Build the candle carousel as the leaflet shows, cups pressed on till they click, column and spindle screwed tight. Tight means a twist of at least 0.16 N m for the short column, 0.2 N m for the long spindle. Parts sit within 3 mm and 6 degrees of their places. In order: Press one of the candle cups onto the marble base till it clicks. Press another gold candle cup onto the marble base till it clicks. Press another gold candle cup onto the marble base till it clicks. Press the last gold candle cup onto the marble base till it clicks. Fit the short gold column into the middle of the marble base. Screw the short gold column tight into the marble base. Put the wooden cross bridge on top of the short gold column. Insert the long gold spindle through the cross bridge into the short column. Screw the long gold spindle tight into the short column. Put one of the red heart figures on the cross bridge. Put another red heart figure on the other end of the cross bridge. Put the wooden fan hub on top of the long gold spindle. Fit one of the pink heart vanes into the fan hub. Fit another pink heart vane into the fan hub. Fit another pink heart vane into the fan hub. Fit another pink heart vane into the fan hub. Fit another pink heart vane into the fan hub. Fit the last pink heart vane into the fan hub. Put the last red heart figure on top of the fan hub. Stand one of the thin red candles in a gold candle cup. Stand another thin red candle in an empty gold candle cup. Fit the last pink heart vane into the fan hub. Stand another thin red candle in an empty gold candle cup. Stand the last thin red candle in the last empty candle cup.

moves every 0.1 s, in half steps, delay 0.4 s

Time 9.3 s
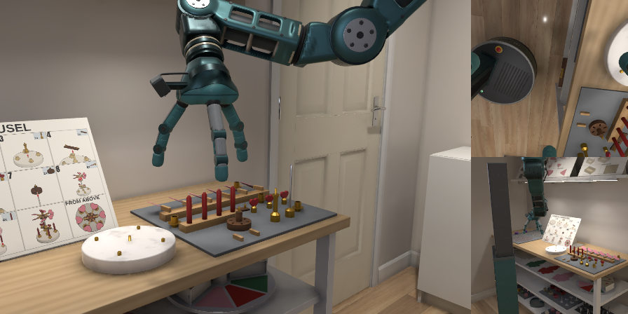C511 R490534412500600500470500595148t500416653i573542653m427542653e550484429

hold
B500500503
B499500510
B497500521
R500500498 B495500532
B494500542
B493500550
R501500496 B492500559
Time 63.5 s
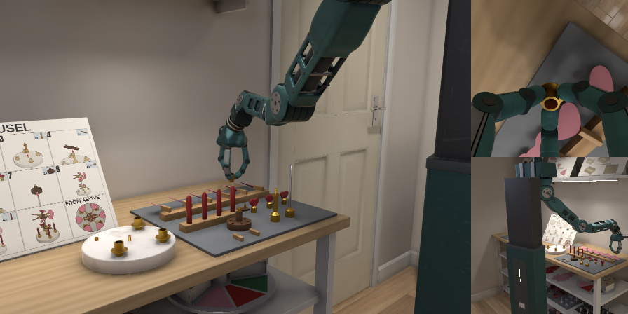C511 R499576572498600503568504427016t500486652i516509653m485508653e535515495

R429482396499468494500
R432486392497468494500
R434488390497468494500
R436490389497468494500
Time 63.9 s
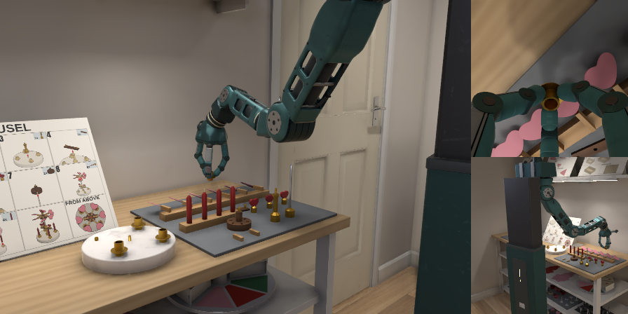C511 R481570552495599510584510446016t500486652i516509653m485508653e532525482

R436488389495468493500
R439488387495468493500
R439488387495468495500
R439490387495468495500
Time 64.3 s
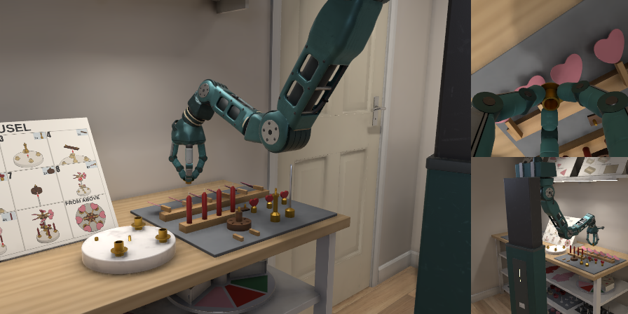C511 R467567529497600509594505467016t500486652i516509653m485508653e528529472

R439490387495468495500
R438490389497468496500
R441492387497468496500
R441496387494468497500
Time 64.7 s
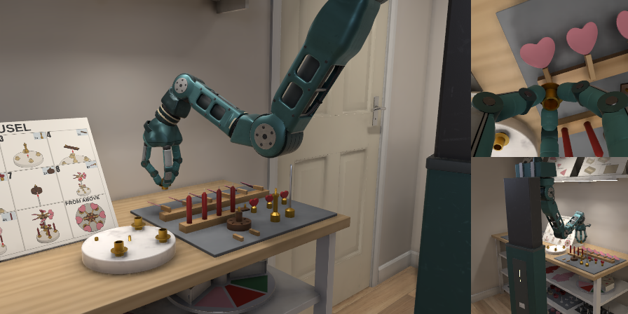C511 R454565504500600506599500490016t500486652i516509653m485508653e523530464

R441498387494468499500
R444506392496468499500
R449514402496472499500
R462526424496478499500
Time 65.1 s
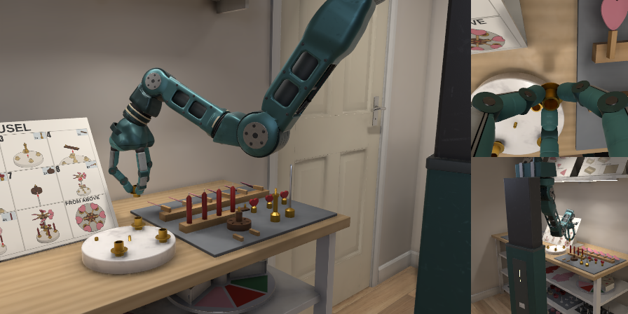C511 R442563480503600504599496513016t500486652i516509653m485508653e515528457

R474530450496486501500
R487522476498494502500
hold
hold
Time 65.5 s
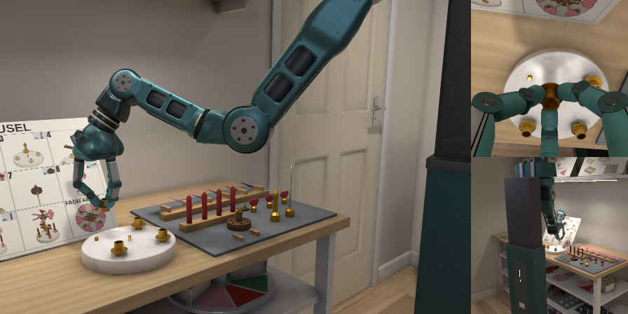C511 R431565458504600502594496534016t500486652i516509653m485508653e508525450

hold
R502520500
R502538500498500498500
R504540501
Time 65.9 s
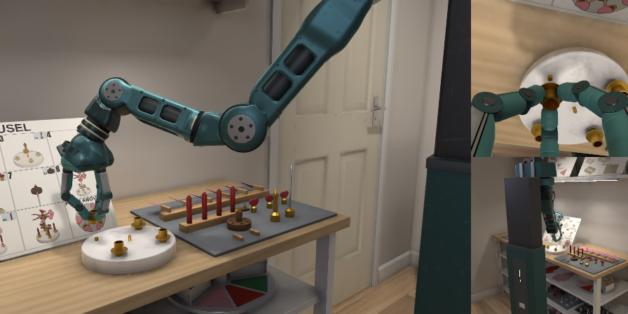C511 R428569453503600501592496539016t500486652i516509653m485508653e506524447

R502528502
R500520500
R500514500
hold
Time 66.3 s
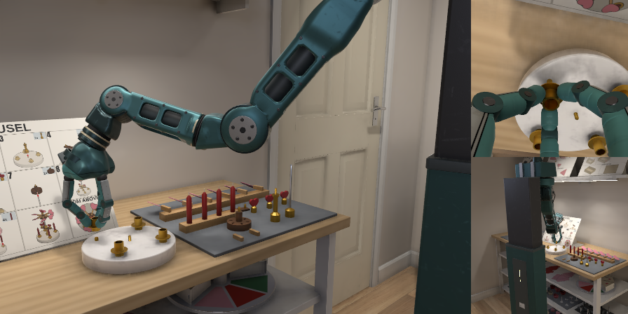C511 R428574454504600500592496539016t500486652i516509653m485508653e506524447

R500506500
hold
hold
R502504502
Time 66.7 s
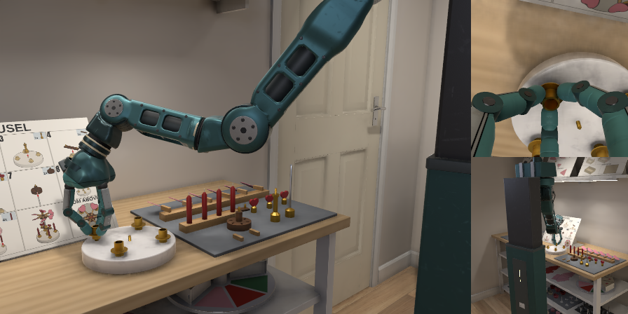C511 R428577454504600500592496539016t500486652i516509653m485508653e507524447

R502510502
R500516502
R500522502
R500528502
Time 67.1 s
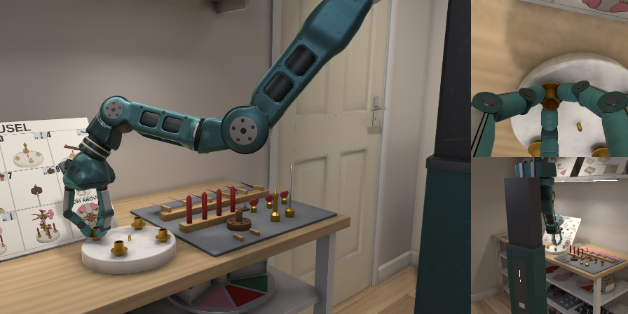C511 R428578453504600500592496539016t500486652i516509653m485508653e507525447

R500534502
R500532502
hold
R500524502
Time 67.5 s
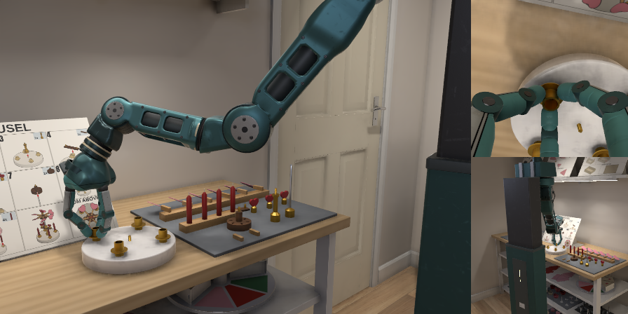C511 R428578454503600500592497539016t500486652i516509653m485509653e507524447

R500516502
R500506502
R502500502
R502496502
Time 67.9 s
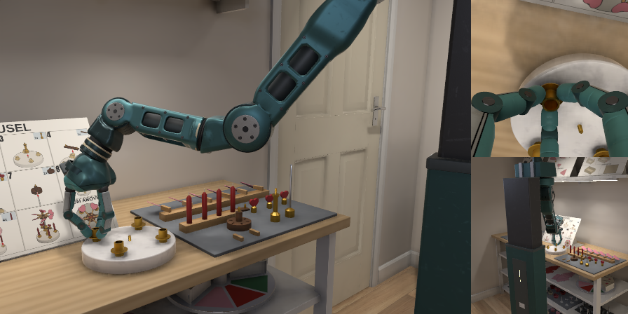C511 R428579453503600500592497539016t500486652i515509652m485508652e506524447

R500492502
hold
hold
Rt500508496i488493493m514492492
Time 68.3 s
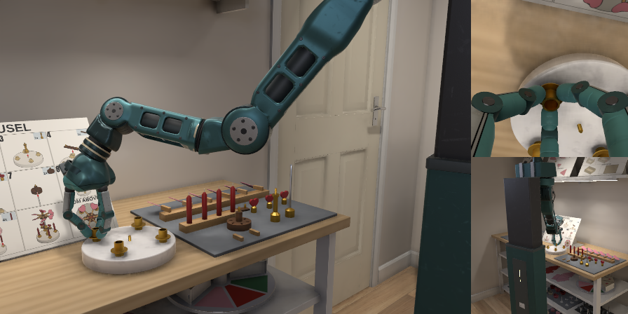C511 R428579453504600500592496539015t500486652i515509652m485508653e507525447

Rt500500499i496497497m505497496
Rt500491500i504503499m495503498
Rt500488501i508504500m492505499
Rt500488502i508505501m491505500
Rt500494501i505503501
Rt500498500m498501500
hold
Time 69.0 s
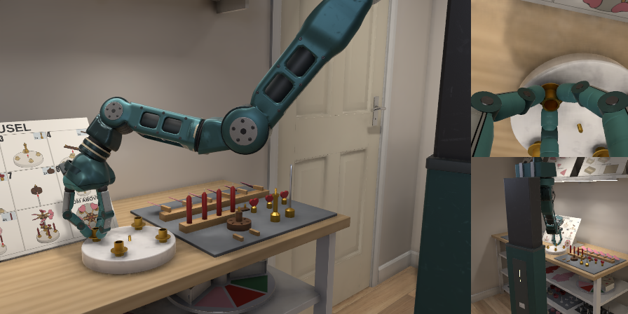C511 R428578453504600500592496539016t500486651i515509652m485508653e507525447

Rm501500500
R502500500
R502488500
R502468500
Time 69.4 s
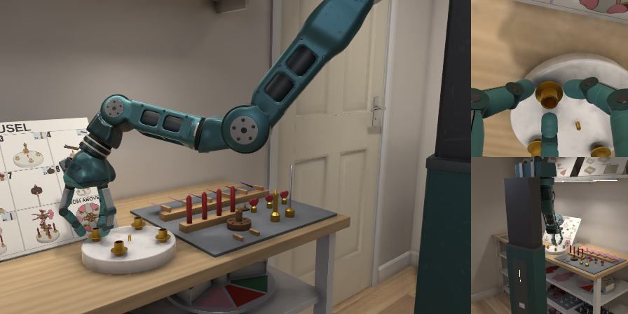C511 R428577454504600500592496539037t500473653i523513652m477514652e507525447

R505452509508488501500
R511450522520470503500
R518458533532454504500
R523470539538444503500
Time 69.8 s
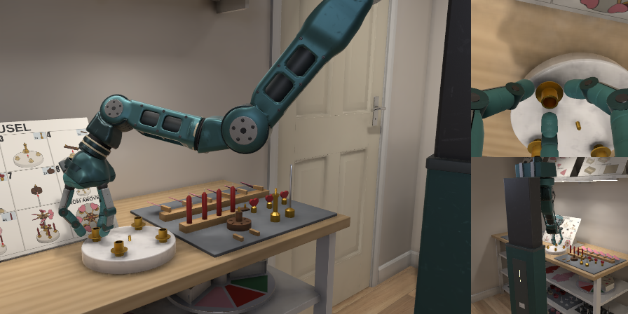C511 R429577454504600500592496539036t500473652i523513652m477513652e507525447

R525478542540442501500
R526484544540442501500
R526488546540442499500
R526490548543442498500
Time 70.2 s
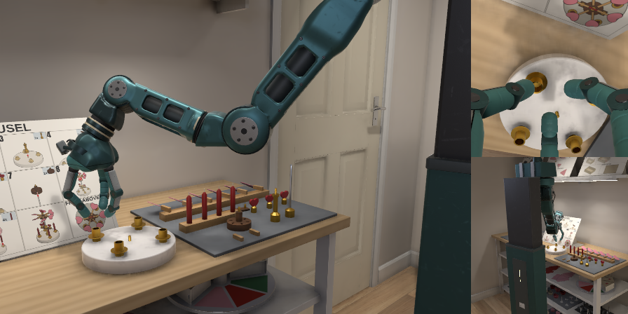C511 R430568457501599510586494551036t500473652i523513652m477513652e508525447

R526490546543442496500
R528490546543444494500
R528490546543444492500
R528490546544444490500
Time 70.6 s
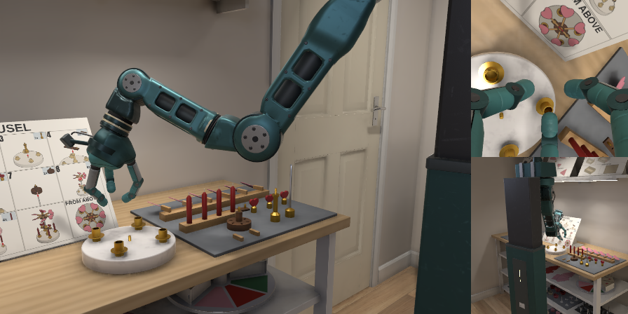C511 R435563468487591539554473580036t500473652i523513652m477513652e513529447

R530490544544444490500
R530490544544444490500
R533490543542444487500
R535490539543444484500
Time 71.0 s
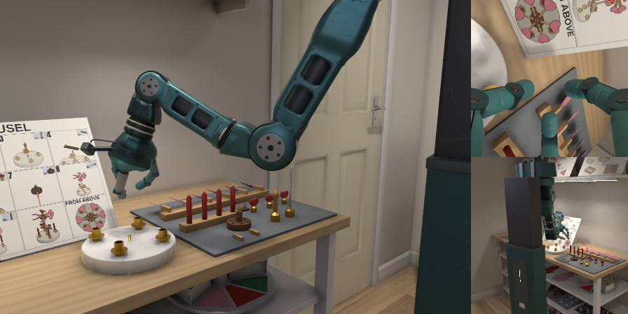C511 R441560479469576557518446582036t500473652i523513652m477513652e521533446

R537490537543444482500
R540492536541444481500
R542492532537444479500
R549494529536444475500
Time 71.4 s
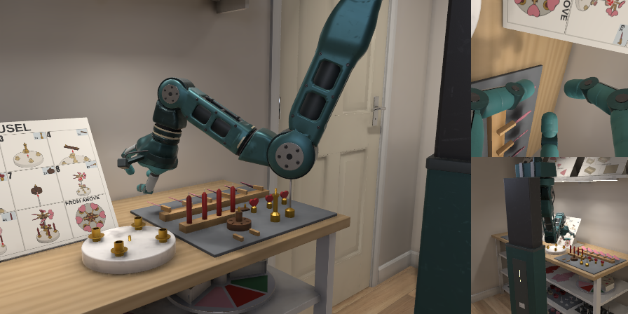C511 R447558488449561561483423561036t500473652i523513652m477513652e530537446

R557496524532444470500
R564498519529444466500
R569500515527442463500
R573502512523444463500
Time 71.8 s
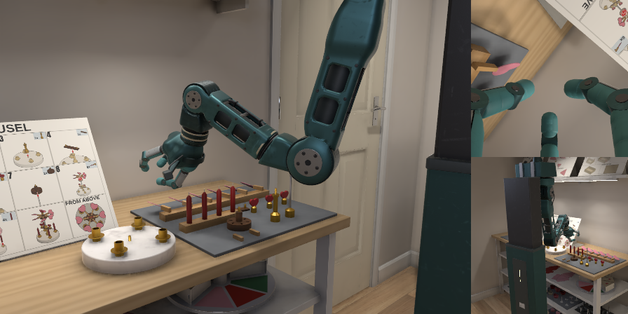C511 R455556496433552553454415524036t500473652i523513652m477513652e540539445

R576502508519444462500
R576502506517442460500
R576500504516442460500
R578500504514442459500
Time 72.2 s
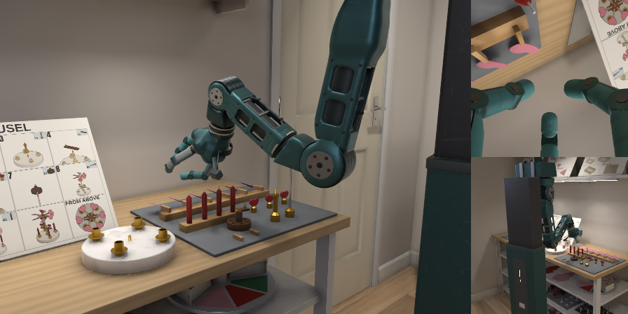C511 R468555500427558535434427482036t500473652i523513652m477513652e546540444

R576500504511440461500
R576502502509438461500
R575502500507438463500
R575502500505438464500
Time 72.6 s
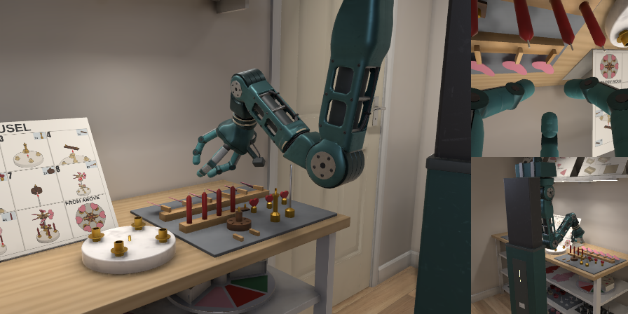C511 R484556501435575514432451445036t500473652i523513652m477513652e549541445

R574504502505438466500
R572506502503436466500
R569508499498436467500
R565514499496440471500
